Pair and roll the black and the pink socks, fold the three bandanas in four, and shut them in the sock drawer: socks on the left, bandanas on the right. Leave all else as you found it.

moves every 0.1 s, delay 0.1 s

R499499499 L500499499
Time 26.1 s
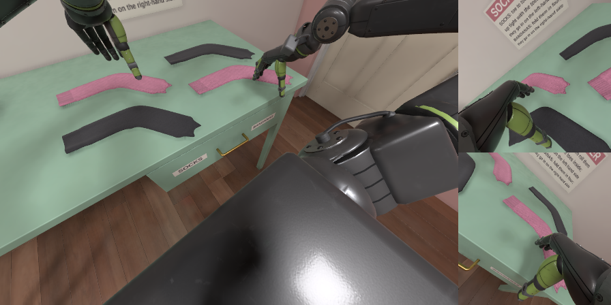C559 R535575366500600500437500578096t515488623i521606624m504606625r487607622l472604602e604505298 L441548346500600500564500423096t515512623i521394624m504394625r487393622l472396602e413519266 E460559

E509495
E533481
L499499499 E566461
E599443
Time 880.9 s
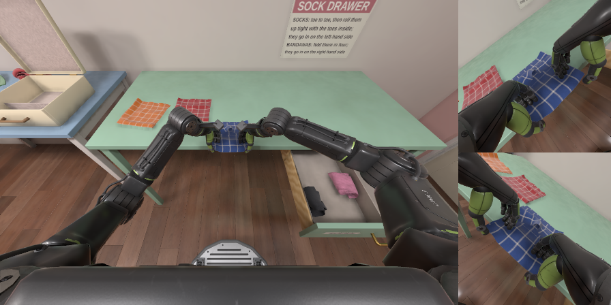C552 R519619357483598489473506596042t515518624i521576626m504575625r487575622l473578609e599575298 L488620357517598488471493404042t515482625i521425625m504425625r488424622l472422609e426603289 E500552

R502500495507500502500m500505500 L498498497508499498500r500496500
R503499494510501503500t500496500i500503500m500506500r500504500l500503500 L497496496511499497500t500504500i500496500m500496500r500495500l500496500
R503499494511501503500m500505500 L497497495512500497500m500498500r500497500
R501499495512500503500i500502500m500502500l500501500 L499499496513500497500r500499500
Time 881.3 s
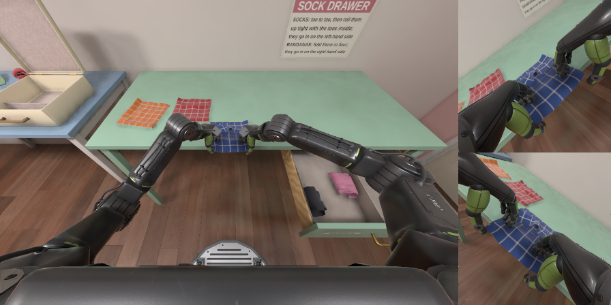C552 R520619356481598499473496596050t515515624i521579625m504580625r488580622l473582610e602577294 L487619357519598499472504404049t515485625i521421625m504421625r488420622l472418609e423606284 E500552

R500500496513501503500m500499500 L500500497513499497500
R500502497513501503500 L499501497513499497500
R500502498513501502500 L499502497513499497500
R499502497513501502500t500499500l500501500 L500502497513499497500i500499500
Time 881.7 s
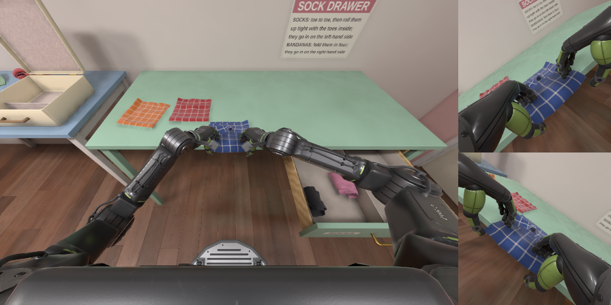C552 R520619356477596518475476594052t515514624i521580625m504581625r487581622l473583610e606582288 L487619356523596518474524407052t515487624i521420625m504420625r488419622l472417609e420611276 E500552

R499502497513501503500 L500502497513499498500
R500503497513501503500 L500503497513499498500
R500503498513501503500e501513486 L500503498513499497500
R499503499513501502500l500499500 L500503499513499497500i500501500
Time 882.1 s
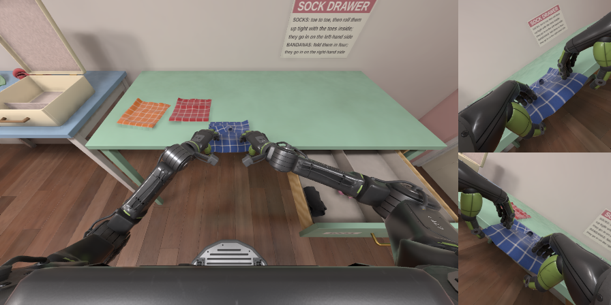C552 R520620356474590534477460589053t515513624i521580625m504581625r487581622l473584610e607589282 L487620356526590535476541412052t515487624i521419625m504420625r488419622l472417609e419615266 E500552

R499504500513502502500 L501504499513499498500
R498504500513502502500t501501500i500499500r500499500l500499500 L501505500513498499500t500499500r500501500l500501500
R498505500513502502500m500499500 L501505500513498498500m500501500
R499505500513502502500t500501500l500499500 L501505500513498498500m499500500
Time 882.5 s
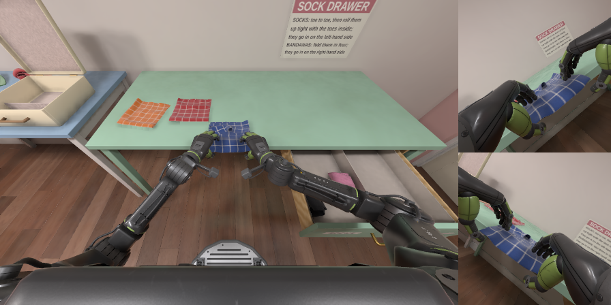C552 R520622356472580554480441578053t515513624i521580625m504581625r487581622l473583610e606597275 L488622357528579554479560423052t515487624i521420625m504420625r488419622l472417609e421620256 E500552

R499504501513502502500t500505500i499498500m500498500r500499500 L501505501513498498500t501495500i500503500m500501500r500501500
R498503501513502502500t500503500i500497500m500496500r500497500l500498500 L501504501513498498500t500497500m500503500r500503500l500502500
R498502501510501501500t500508500i500495500m500497500l500497500 L501502501509499499500t501492499i500504500l500503500
R499500501506501500500t500503500m500497500r500497500l500498500 L501500501505499499500t500497500i500503500m500503500r500503500
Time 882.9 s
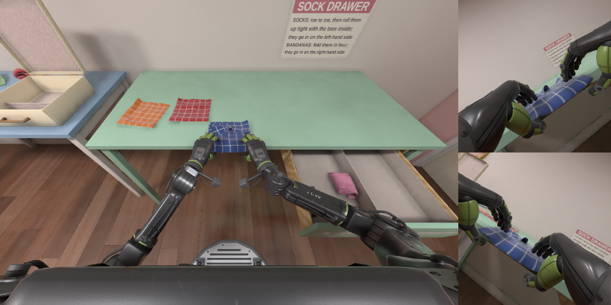C552 R519624358472567568484426566047t515516624i521578626m504579625r487580622l473582610e601606267 L488624358529566569484574435047t515483625i521422625m504421625r488420622l472418610e430624247 E500552

R500497502503501500500t500505500i500497500r500496500l500495500 L500497502503500499500i500501500m500501500r500504500l500505500
R499496502502500501500t501514498i500492499m500495499r500493500l500493500 L500496502502500500500t500489498i500506499m500504499r500506500l500506500
R499496501t500503500i500496500m500495500r500495500l500497500 L500496501502500500500t500497500i500505500m500505500l500504500
R499496500501500500500i500498500m500499500r500494500l500494500 L500496499t500497500r500505500l500504500
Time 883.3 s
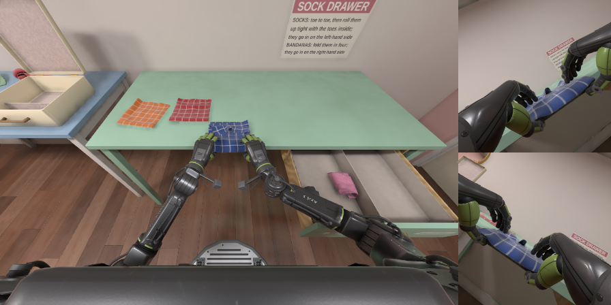C552 R519623359472563573485422561036t515523624i521573625m504575625r487574622l473576610e599608266 L488623359529562573484578440039t515479624i521425625m504424625r488425622l472424609e433625245 E500552

R500495499t500507498i500494499m500496499r500494500l500494500 L500496498t500500501i500503501m500504501r500505500l500504500
R500495498t500502500i500495500m500495500l500496500 L500496498i500504500m500504500r500505500l500505500
R500496498m500496500r500496500l500496500 L500496498t500497500i500505500m500505500r500505500l501505500
R499496498t499499502i500497501m500496501r500495500l500495500 L499496498t500496500i500506500m500505500r500505500l501506500
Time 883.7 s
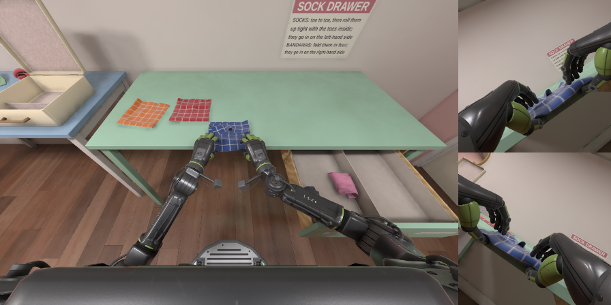C552 R519622359472562573485422560026t515528623i521567625m504571625r487568622l473570610e599608266 L489622359529561573484579440031t515475624i521430626m504429625r488431622l472428609e433625245 E500552

R499496498t500501501i500496500m500496500 L499496498m500505500r500505500l500505500
R500497498t500503500i500495500m500495500r500495500l500495500 L500497498t500496500i500505500m500505500r500505500l500505500
R500498498t500505500i500495500m500495500r500496500l500495500 L500498498t499496500i500506500m500505500r500505500l500505500
R500499497i500495500m500495500r500495500l500494500 L500499497t499496500i500506500m500505500r500505500l500506500
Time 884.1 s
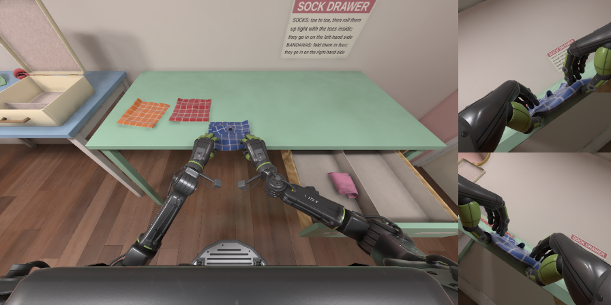C552 R519621358472562573485422560019t515529624i521562625m504565625r487562622l473565610e600607266 L489621359529561573484579440019t516471624i521437626m504436625r488438622l472435610e433625245 E500552

R500500497t500504500i500495500m500495500r500496500 L499500497t500496500i500506500m500505500r500505500l500505500
R500500497t500505500m500495500 L499500497t500496500m500505500
Rt500506500m500495500 Lt500496500m500504500
Rt501511497i499493498m500497499r500495500l500495500 Lt500498500i500502500m500501500r500503500l500503500
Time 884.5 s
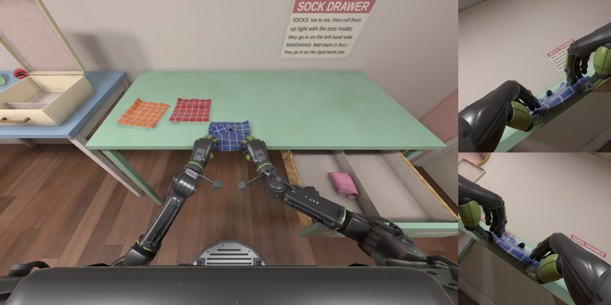C552 R519621357472562573485422560011t515533625i521557626m504560625r487557622l473559610e600607265 L488621358529561573484579440009t515467624i521443626m504441625r488443622l472441610e432625244 E500552

Rt502523491i499486495m500494497r500494500l499494500 Lt501488496i500508497m500503498r500506500l500506500
Rt504532484i498480492m501491496r500494500l500494500 Lt503477490i499515494m500506497r500506500l500506500
R500499499t503531484 L499499499t504469485i499518492m500509496
hold
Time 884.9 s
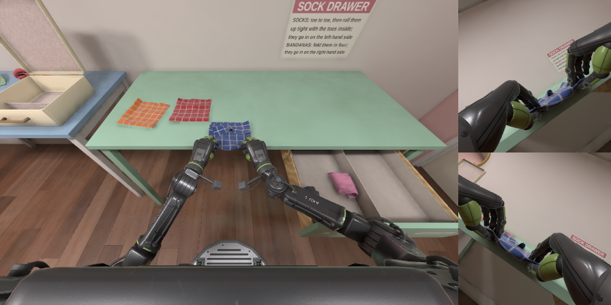C552 R519621357472562573485422560001t516539624i523554625m504556625r487552622l472553610e600607265 L488621357529561573484579440000t515461623i521446625m504445624r488449622l472447610e433625244 E500552

Rt502532484m500490496r500497499l500498499
Ri492485493 Li502521491m501507497r500501500l500502500
Rm500489495r501497499 Lt504472486r500502500
Rt503533483i492484493l500499500
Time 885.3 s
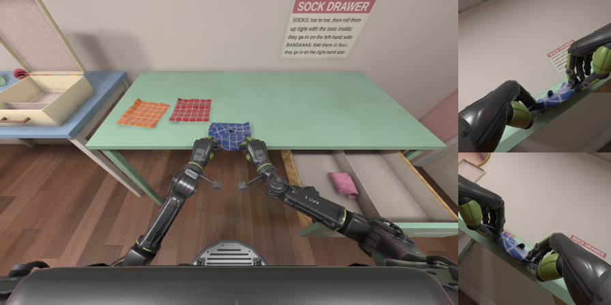C552 R519621357472562573485422560001t517538624i528551625m505557626r487551622l473551609e600607265 L488621357529561573484579441000t515458623i517444626m503447624r488451622l472449610e432625244 E500552

Li500522491m501507497
Ll500501500
Ri500478490 Lt502472485i499523490
Rr500498500 Lm500507497r500501500
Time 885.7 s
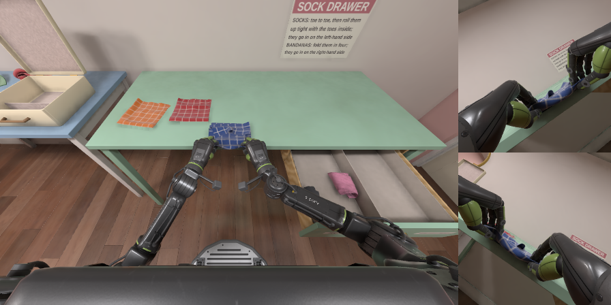C552 R519621357472562573485422560000t516541623i517556626m505554624r488550622l473550609e600607265 L488621357529561573484579440000t517458623i519444626m504448624r488452622l472450610e432625244 E500552

hold
Lt502471485
Li498523490m501507497
hold
R500497500 L500497500499500500500i498524490
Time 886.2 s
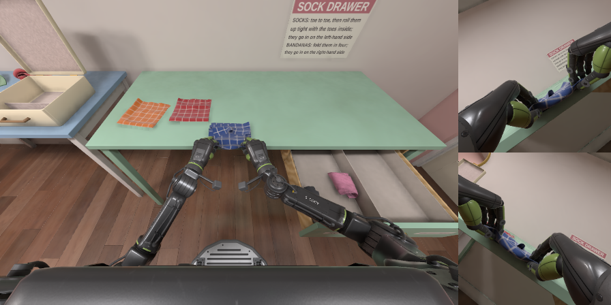C552 R519621357472562573485422560000t518541623i520556627m505554625r487549622l473550609e600607265 L488621357529561573484579440000t518458623i521444627m504449624r488453622l472451610e432625244 E500552

R500493501499500500500 L500493501m500507496
R500486504498499501500e506490511 L499486503498501500500
R501480506497499501500 L499479505497501499500t501470484m500507496
R501477507496499500500 L499477506496501500500
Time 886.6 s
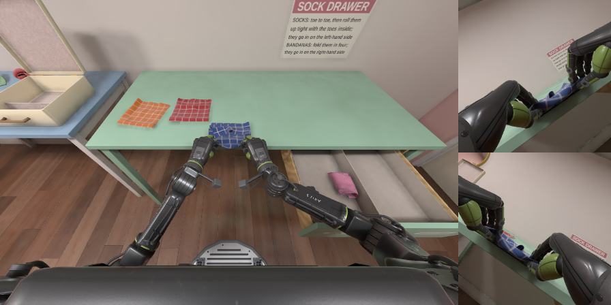C552 R519618358471563572485423561000t518541623i520556627m505554625r487549622l473550609e601605267 L488618358530563572484578439000t518458623i520445627m504449624r488453622l472451610e430624247 E500552

R500476507495499499500 L499477507495501500500
R500476507494498499500 L498476507494501501500
R501476507494498499500 L499476507493502501500
R501476507494499499500 L499476508493502501500e486484532
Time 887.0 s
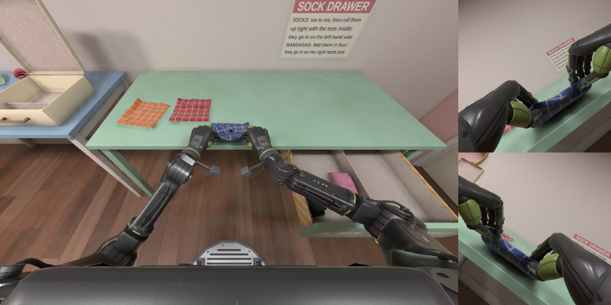C552 R519608361470568567484427567000t518541623i520556627m505554625r487549622l473550609e604598275 L488609361531568567483573434000t518458623i520445627m505449624r488453622l472451610e424620257 E500552

R501477508493499499500 L499476508494501501500e489484531
R500476508493498499500 L499476508494501501500
R500476508494498499500 L499476508493501501500
R501477509494499499500 L499476508493501501500
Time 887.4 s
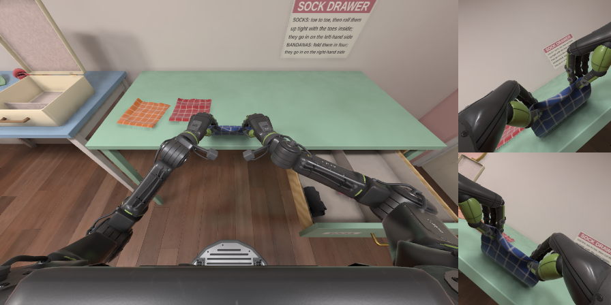C552 R519599364469575559481435573000t518541623i520556627m505554625r487549622l473550609e606589283 L488599364531575559480565427000t518458623i520445627m505449624r488453622l472451610e420614271 E500552

R501478509494499499500e501475517 L499477509494501500500
R500477510494499499500 L499478510494502500500
R501477511494499499500 L499478511494501501500
R500478511494499499500 L498478511495501501500
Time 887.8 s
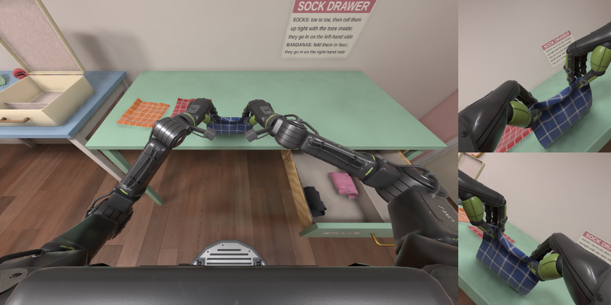C552 R519590368469580551479442579000t518541623i520556627m505554625r487549622l473550609e607579290 L488590368531581550478558421000t518458623i520445627m505449624r488453622l472451610e419606282 E500552

R500478511494499499500 L499477511495501500500
R500478511494499500500 L499477511494501500500
R501477510495499500500 L499477510494501501500
R501476506496499499500 L499476506495501500500
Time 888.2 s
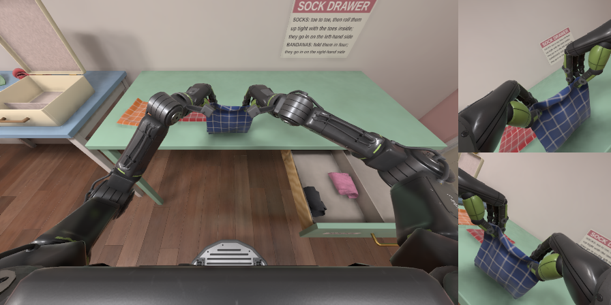C552 R519581373469585543477450584000t518541623i520556627m505554625r488549622l473550609e605570295 L488581373531585542476550417000t518458623i520445627m505449624r488453622l472451610e421598292 E500552

R501476502496499499500 L499475502496501500500
R500476498496500500500 L499475498497500500500
R500476496497500500500e499483505 L499476496497500500500
R501480496498500500500 L499481496
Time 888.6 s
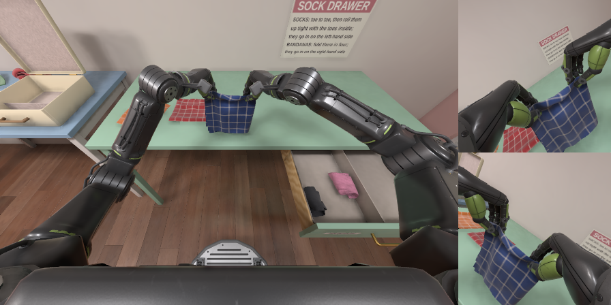C552 R519571374469588536476456586000t518541623i520556627m505554625r488549622l473550609e604563299 L488571374531588536475544414000t518458623i520445627m505449624r488453622l472451610e423590299 E500552

R501486497 L499487497499500500500
R500493498499500500500 L499492498499500500500
R500497499
hold
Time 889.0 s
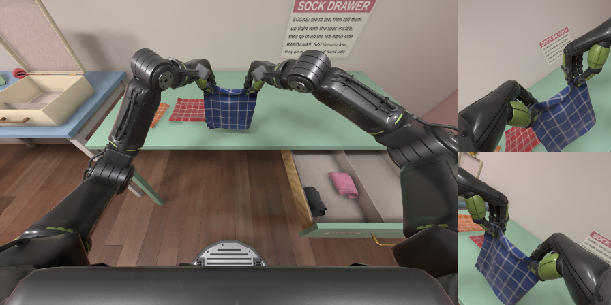C552 R519565373469589534476458587000t518541623i520556627m505554625r488549622l473550609e604558300 L488565373531589534475542413000t518458623i520445627m505449624r488453622l472451610e424586302 E500552

hold
hold
hold
hold
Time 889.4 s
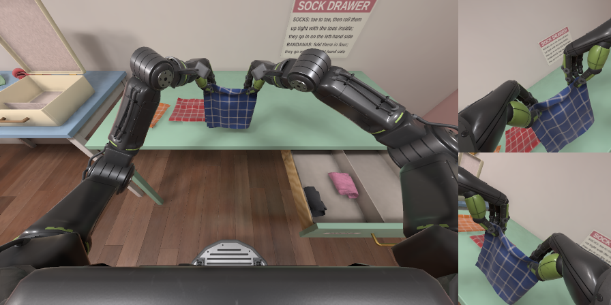C552 R519565373469589534476458588000t518541623i520556627m505554625r488549622l473550609e604558300 L488565373531589533474542413000t518458623i520445627m505449624r488453622l472451610e424586302 E500552

hold
hold
hold
hold
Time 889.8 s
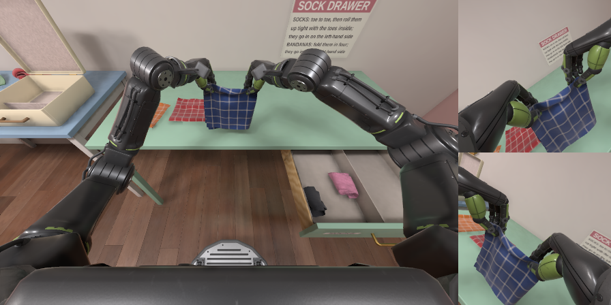C552 R519565373469589534476458588000t518541623i520556627m505554625r488549622l473550609e604558300 L488565373531589533474542413000t518458623i520445627m505449624r488453622l472451610e424586302 E500552

hold
hold
hold
hold
